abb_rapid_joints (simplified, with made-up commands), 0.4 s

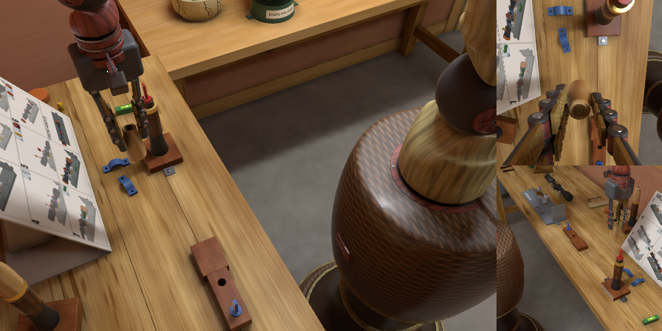R joints 22 9 27 90 1 55 59, 556 -204 1088, 0 1 -100, -99 -15 0, 29. Torso joints 261. Camera 521 362 1632, -19 -60 -77, -95 32 -1
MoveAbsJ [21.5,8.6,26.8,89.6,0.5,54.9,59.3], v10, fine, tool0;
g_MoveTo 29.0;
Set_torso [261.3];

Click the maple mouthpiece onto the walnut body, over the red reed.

MoveAbsJ [30.3,9.1,23.5,85.9,-0.1,61.5,50.8], v300, fine, tool0;
g_MoveTo 17.0;
